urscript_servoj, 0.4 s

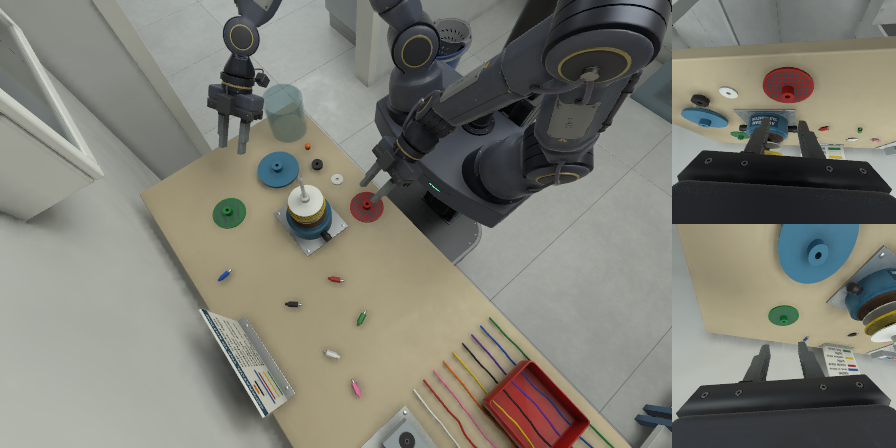R joints 35 20 23 106 6 22 -55, 539 -280 152, 57 31 -77, -47 88 0, 40. L joints -43 38 13 137 -105 47 139, 338 -16 80, 64 -10 -77, 16 99 0, 40. Torso joints 515. Base. Camera 619 238 746, -22 -33 -92, -79 62 -3
servoj([0.6152, 0.3533, 0.4076, 1.8469, 0.0995, 0.3910, -0.9536]) # right
rq_move(163) # right
servoj([-0.7454, 0.6697, 0.2329, 2.3986, -1.8297, 0.8276, 2.4177]) # left
rq_move(163) # left
set_torso([0.515])
set_base([0.000, 0.000, 0.0000])

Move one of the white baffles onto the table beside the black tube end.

servoj([0.6138, 0.3540, 0.4063, 1.8460, 0.0983, 0.3909, -0.9522]) # right
servoj([-0.7279, 0.5185, 0.2640, 2.1464, -1.4012, 0.8205, 1.8801]) # left
